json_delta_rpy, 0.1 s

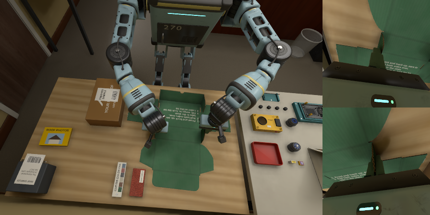R 593 -109 25, -26 2 -97, -6 -100 -1, 2. L 605 134 68, 0 0 -100, -7 -100 0, 0. Base. Camera 893 -110 805, -48 3 -88, -4 100 5

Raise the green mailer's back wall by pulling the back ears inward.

{"right": {"grip": 0.01}, "left": {"position": {"x": -0.3, "y": -10.0, "z": -6.6}, "grip": 0.01}}
